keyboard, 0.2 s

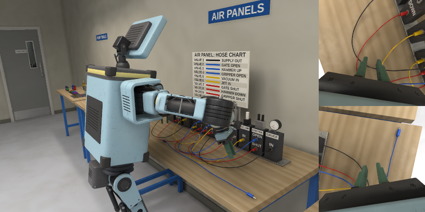R 317 514 1036, 31 93 -20, -54 0 -84, 26. L 11 507 1576, 0 92 38, 100 -1 2, 26. Base. Camera 1471, -1 24 97, 100 5 0

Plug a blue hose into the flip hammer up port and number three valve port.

R> d9 f6 s46 k1 e7 L> a4 f5 s18 q6
